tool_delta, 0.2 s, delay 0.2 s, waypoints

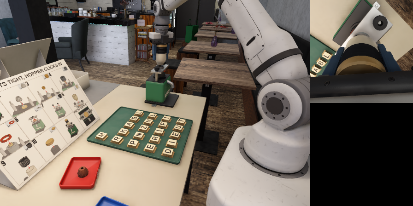R 35 262 1012, 0 100 1, 90 0 44, 57. Base. Camera 500, 1 46 89, 100 -2 0

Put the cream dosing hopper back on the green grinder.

R500500509500500501489 B500500500
